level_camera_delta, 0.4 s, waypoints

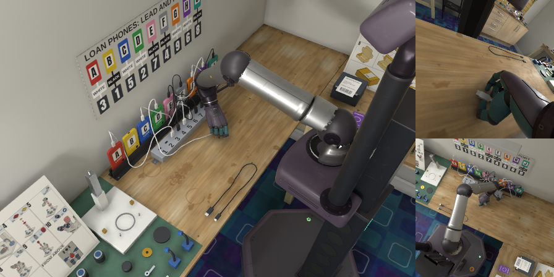R 60 1172 1032, 8 100 3, 36 0 -93, 14, tips 17 27 106, 18 67 108, 7 44 74, -10 41 66, -22 39 59. Base. Camera 1168, 0 76 65, 100 0 0

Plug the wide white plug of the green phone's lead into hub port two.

R500500500500500500491t500505500i500491500m500500500r500500500l501501499
